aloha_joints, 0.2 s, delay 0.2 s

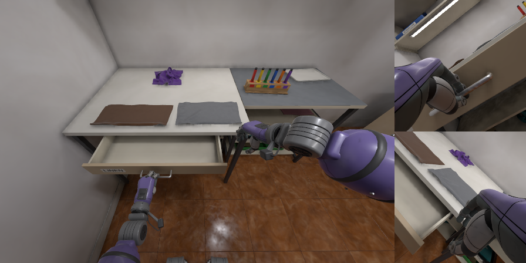R joints 59 64 -49 133 38 -64 45, 446 -173 928, 9 4 -99, 94 34 10, 40, tips 15 20 124, 21 74 125, 4 74 125, -12 75 122. L joints -3 5 -2 94 11 17 -6, 407 197 715, 72 0 -70, -70 0 -72, 0, tips 16 -45 122, 25 -53 125, 6 -50 124, -10 -43 56. Torso joints 446. Base. Head 0 49. Camera 161 0 1327, 66 0 -75, 0 -100 0
[-0.054, 0.085, -0.027, 1.632, 0.195, 0.296, -0.111, 0.00, 0.016, -0.045, 0.122, 0.025, -0.053, 0.125, 0.006, -0.050, 0.124, -0.010, -0.043, 0.056, 1.026, 1.119, -0.858, 2.324, 0.660, -1.111, 0.784, 0.41, 0.015, 0.020, 0.124, 0.021, 0.074, 0.125, 0.004, 0.074, 0.125, -0.012, 0.075, 0.122, 0.446, 0.000, 0.000, 0.000, 0.001, 0.850]

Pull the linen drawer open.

[-0.111, 0.089, -0.026, 1.672, 0.192, 0.318, -0.111, 0.00, 0.021, -0.082, 0.097, 0.018, -0.029, 0.113, 0.005, -0.032, 0.112, -0.010, -0.043, 0.056, 1.023, 1.124, -0.857, 2.331, 0.657, -1.110, 0.788, 0.41, 0.015, 0.019, 0.124, 0.021, 0.074, 0.125, 0.004, 0.074, 0.125, -0.012, 0.075, 0.122, 0.446, 0.000, 0.000, 0.000, 0.002, 0.850]
